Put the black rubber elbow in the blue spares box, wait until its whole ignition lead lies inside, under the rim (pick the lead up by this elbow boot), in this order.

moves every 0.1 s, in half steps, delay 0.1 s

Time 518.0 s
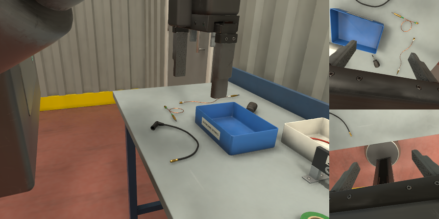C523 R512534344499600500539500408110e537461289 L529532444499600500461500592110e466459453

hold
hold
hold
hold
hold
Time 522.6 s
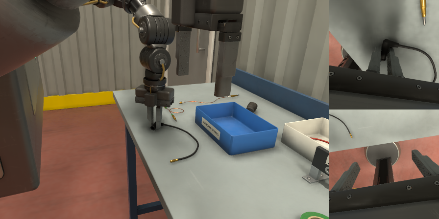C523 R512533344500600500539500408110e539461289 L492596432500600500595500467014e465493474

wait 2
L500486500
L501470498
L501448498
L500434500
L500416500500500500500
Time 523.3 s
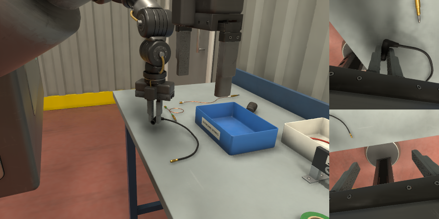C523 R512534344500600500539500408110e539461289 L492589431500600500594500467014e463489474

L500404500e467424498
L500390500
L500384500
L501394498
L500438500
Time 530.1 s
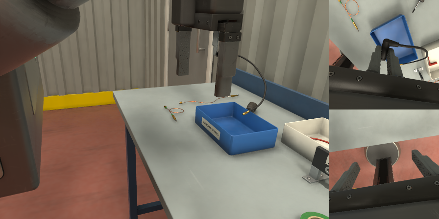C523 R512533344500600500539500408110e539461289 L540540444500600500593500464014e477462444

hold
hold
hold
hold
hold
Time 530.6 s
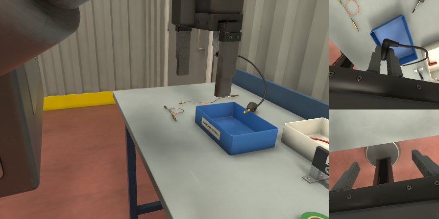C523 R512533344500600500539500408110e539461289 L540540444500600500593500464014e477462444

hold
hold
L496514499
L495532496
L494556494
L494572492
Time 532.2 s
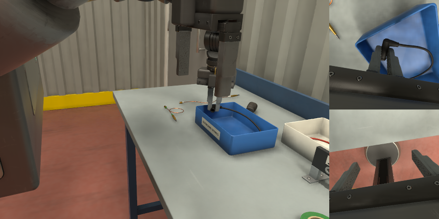C523 R512533344500600500539500408110e539461289 L539583437500600500593500464014e484488452

L500540500
L498532499
L500518500
hold
hold
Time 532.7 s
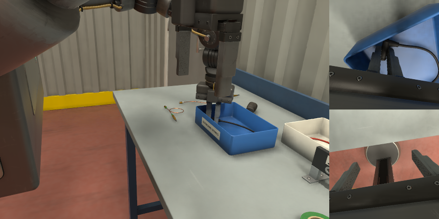C523 R512533344500600500539500408110e539461289 L539595437500600500593500464014e486496452

hold
L500498500500500500515
L500498500500500500513
hold
hold
L500492500
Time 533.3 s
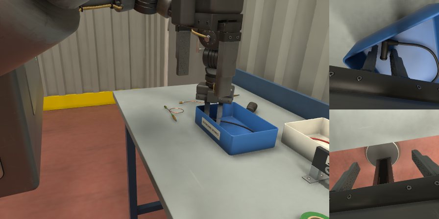C523 R512533344500600500539500408110e539461289 L539595437500600500593500464027e486496452

L500480500
L500462500
L498444499
L498426499500500500503
L497412497e487436494
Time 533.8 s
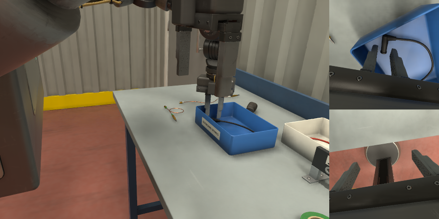C523 R512534344500600500539500408110e539461289 L539587437500600500593500464027e485491452

L492406493500500500516
L482402484
L472408477499500502518
L470418474
L472434477499500502511
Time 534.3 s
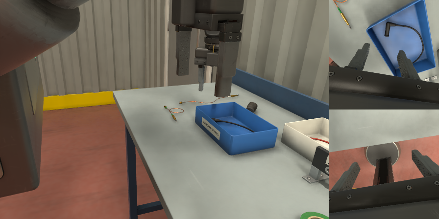C523 R512534344500600500539500408110e539461289 L536566434501600500593499464059e479476452

L479450481
L487466488
hold
L498496499
hold
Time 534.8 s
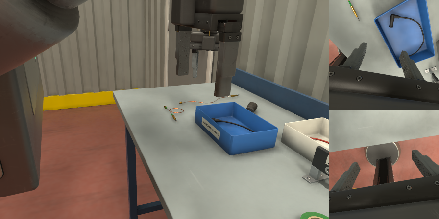C523 R512533344500600500539500408110e539461289 L531555430500600500593500464070e475468452

hold
hold
hold
hold
hold
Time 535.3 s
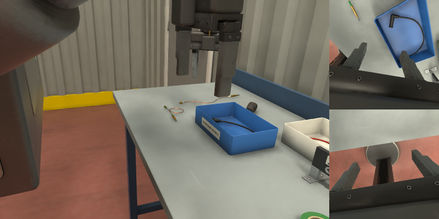C523 R512533344500600500539500408110e539461289 L531555430500600500593500464070e475468452

hold
hold
hold
hold
hold
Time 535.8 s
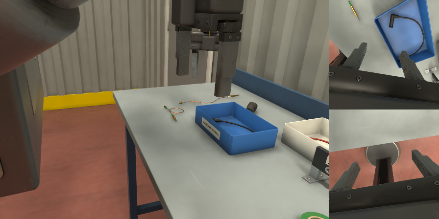C523 R512533344500600500539500408110e539461289 L531555430500600500593500464070e476468452

hold
hold
hold
hold
hold
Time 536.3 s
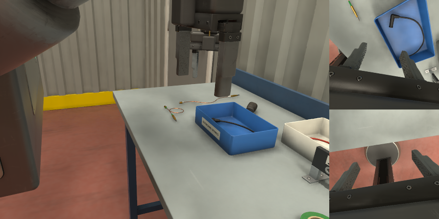C523 R512533344500600500539500408110e539461289 L531555430500600500593500464070e476468452

done
